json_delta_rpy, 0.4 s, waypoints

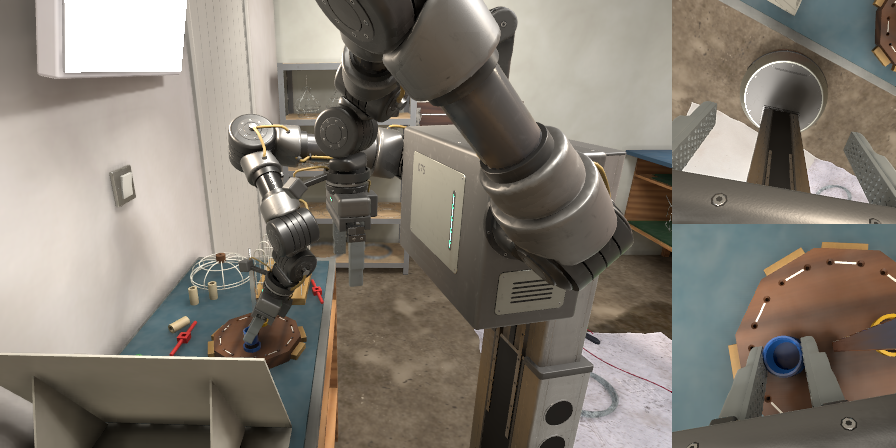R 479 -151 903, 49 -12 -86, -23 -97 0, 30. L 309 72 1160, 0 0 -100, 0 -100 0, 110. Base. Camera 441 682 1451, -17 -92 -34, -98 19 -1

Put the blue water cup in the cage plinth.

{"right": {"position": {"x": -0.2, "y": 1.0, "z": -8.6}, "grip": 0.00}, "left": {"position": {"x": 0.1, "y": -0.8, "z": -0.3}}}
